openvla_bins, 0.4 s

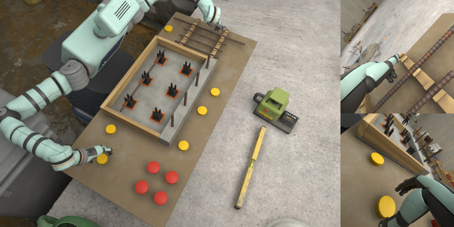R -291 179 1012, 0 47 88, 85 -47 25, 66, tips 12 0 105, 18 78 106, 3 78 106. L 247 -442 1355, -5 55 84, -47 73 -50, 0, tips 54 -80 67, 20 -67 89, 4 -71 94. Base. Camera 1217, 0 -47 -88

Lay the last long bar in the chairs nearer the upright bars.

128 128 128 128 128 128 208 128 128 128 128 128 128 128 128 128 124 143 140 128 128 128 0 128 128 128 128 128 128 128 128 128 128 128 128
